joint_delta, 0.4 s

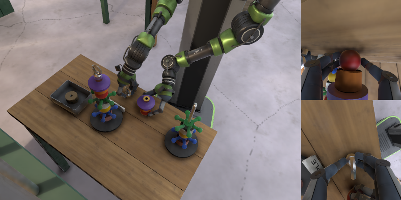R joints 11 -25 101 -20 -39 -148, 334 -294 18, 0 0 -100, -86 51 0, 19, tips 0 -18 144, 12 18 146, -12 19 146. L joints -70 8 53 -72 -69 0, 399 -178 25, 67 -49 -56, 60 80 0, 44, tips 0 30 144, 12 -32 146, -12 -31 146. Torso joints 756. Base. Camera 945 -41 880, -57 -13 -81, -29 96 5

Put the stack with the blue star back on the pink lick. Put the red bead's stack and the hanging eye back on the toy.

R475486607520407477485t500512496i500490497m500489497 L511431697540468367486t500486497i500513498m500511498 B500500500
